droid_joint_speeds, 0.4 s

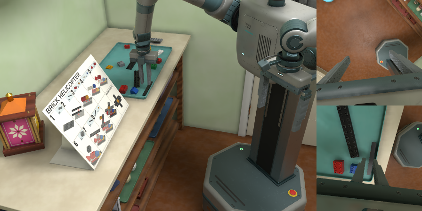R joints 125 -4 146 127 84 29 35, 441 -402 847, 0 0 -100, -69 73 0, 24. L joints -6 127 20 132 125 -74 46, 380 358 1105, 0 0 -100, 0 -100 0, 128. Torso joints 662. Base. Camera 1078 884 1757, -38 -71 -60, -86 51 -5

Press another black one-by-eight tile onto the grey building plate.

[-0.13, -0.02, 0.03, 0.01, 0.27, 0.02, -0.21, 1.00, -0.01, 0.00, 0.00, 0.00, -0.01, 0.01, 0.00, 0.00, 0.003, 0.000, 0.000, 0.000]
